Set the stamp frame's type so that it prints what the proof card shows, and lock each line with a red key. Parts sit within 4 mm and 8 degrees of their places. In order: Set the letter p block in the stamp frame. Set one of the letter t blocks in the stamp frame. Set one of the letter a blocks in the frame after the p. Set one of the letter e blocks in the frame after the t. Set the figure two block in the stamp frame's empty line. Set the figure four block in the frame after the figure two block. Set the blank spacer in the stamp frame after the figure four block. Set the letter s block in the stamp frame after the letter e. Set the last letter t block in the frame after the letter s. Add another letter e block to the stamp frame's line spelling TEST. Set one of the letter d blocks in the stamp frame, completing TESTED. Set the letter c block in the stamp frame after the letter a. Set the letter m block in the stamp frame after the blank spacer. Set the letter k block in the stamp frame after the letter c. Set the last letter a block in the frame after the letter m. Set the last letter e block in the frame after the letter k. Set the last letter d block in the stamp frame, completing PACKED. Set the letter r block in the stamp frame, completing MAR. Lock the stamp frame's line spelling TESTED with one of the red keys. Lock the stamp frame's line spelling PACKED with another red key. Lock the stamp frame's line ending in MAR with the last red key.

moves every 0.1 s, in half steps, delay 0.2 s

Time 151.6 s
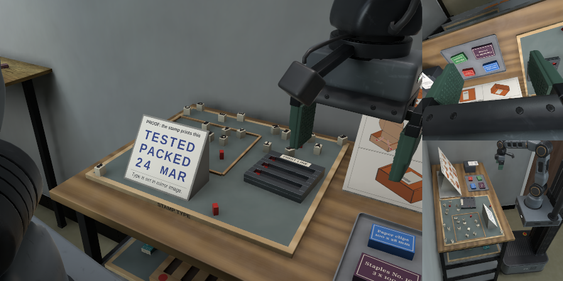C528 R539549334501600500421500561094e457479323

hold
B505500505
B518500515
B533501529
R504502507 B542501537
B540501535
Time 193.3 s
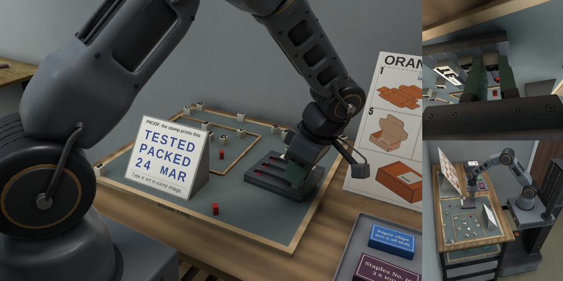C528 R546604404478596517440500420019e501501365

R500502500
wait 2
R500500500500500500510
R500500500500500500505
hold
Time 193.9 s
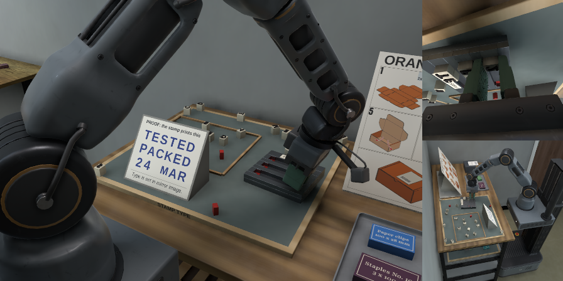C528 R546605404478596517440500420019e501501365

hold
R501498501
R501488501
R499472504
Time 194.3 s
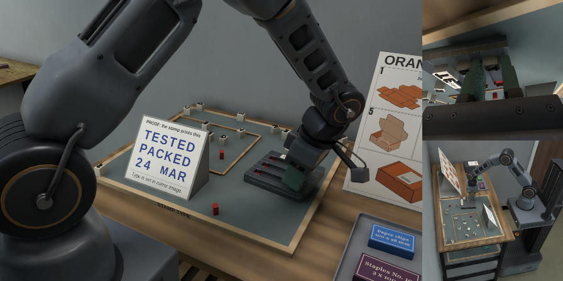C528 R546605404478596517440500420024e501501365

R493464520497502497500
R487466542496504496505
R476480572493508493500
R467492594490512491500
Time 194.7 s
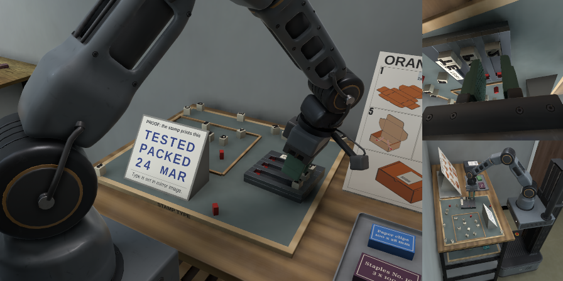C528 R544598409480597515439500421024e498498366

R462500608488512489500
R461502613490512491500
R461502610490514491500
R461500610491514489500
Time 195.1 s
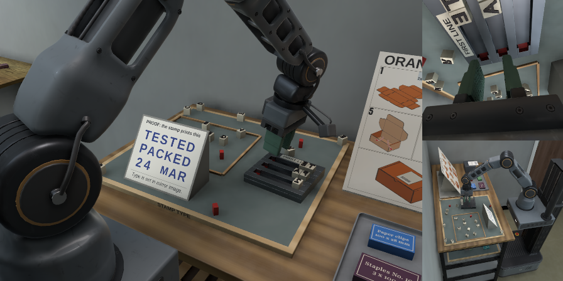C528 R537598431488599509432498426029e493501377

R462500611492514488500
R464502607491514489500
R470504588492510491500
R478506564495508493500
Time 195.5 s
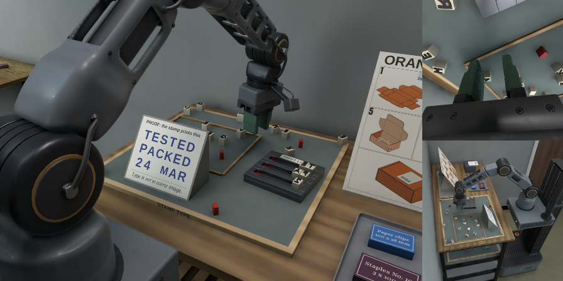C528 R528598455496600502425499434029e488510391

R489508533498504496500
R496508513
hold
R500502500
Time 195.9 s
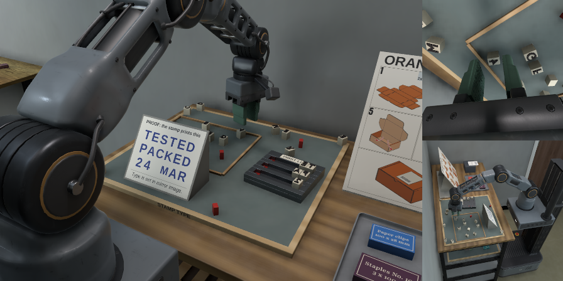C528 R525599463500600499423500437029e486516396

hold
hold
R501516499500502500500
R501532499
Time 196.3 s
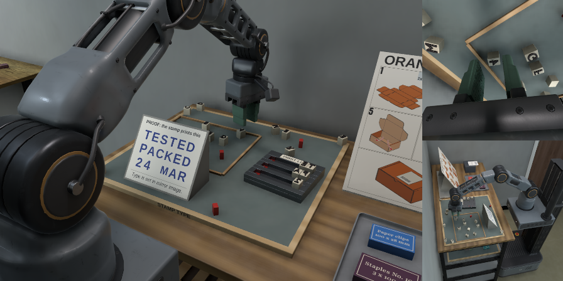C528 R525600463500600500423500437029e486516396

R500538500
R500534500
R500524500
R500518500501500501484
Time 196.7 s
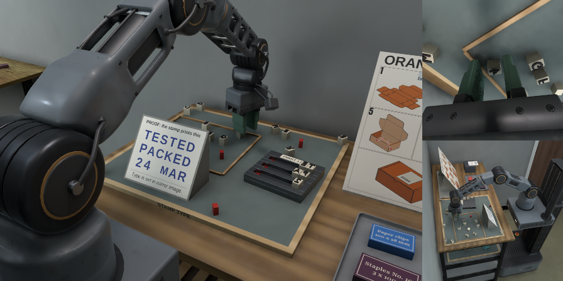C528 R525607463500600500422500437029e487519398

hold
R500504500
hold
hold
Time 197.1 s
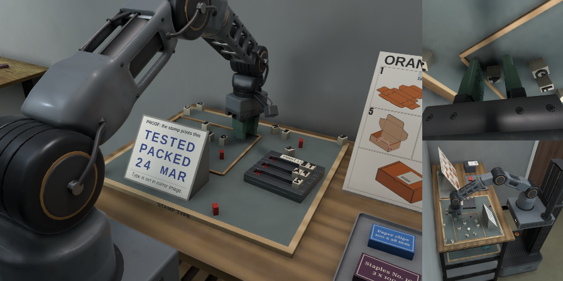C528 R525609463499600500422500437022e488521398

hold
hold
R500500500500500500493
R500500500500500500504
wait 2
R500484500
R500466497500502500500
R502452491499514499500
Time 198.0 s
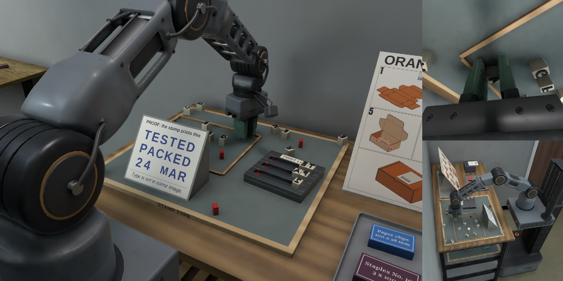C528 R525608464499600500422500437019e488520398

R505450480499528499500
R510466468500546500500
R512484457500564500500
R514496451500574500500
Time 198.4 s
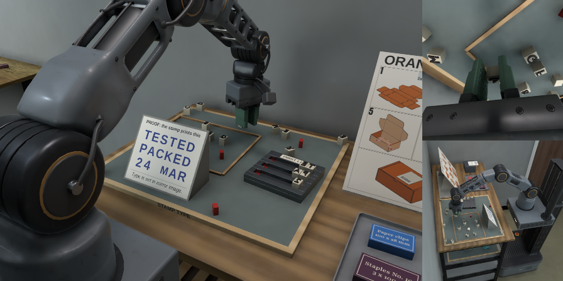C528 R526599459500600500411500454019e487513394

R514498448499576499500
R515498447499578499500
R514498448500578500500
R514498448500578500500
